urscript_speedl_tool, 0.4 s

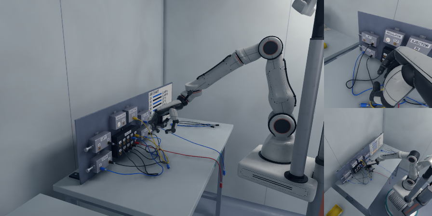R 4 450 1176, -12 88 -45, -99 -7 14, 12, tips 24 43 155, 25 91 157, 9 62 105, -14 57 94, -30 55 84. Base. Camera 1471, 0 26 97, 100 -1 0

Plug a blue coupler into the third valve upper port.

speedl(in_tool([-0.034, -0.058, 0.027, 0.36, 0.09, -0.41]), a=5)
rq_move(233)
set_thumb([0.000, 0.000, 0.000])
set_index([0.000, 0.000, 0.000])
set_middle([0.000, 0.000, 0.000])
set_ring([0.000, 0.000, 0.000])
set_little([0.000, 0.000, 0.000])
set_base([0.000, 0.000, 0.000])
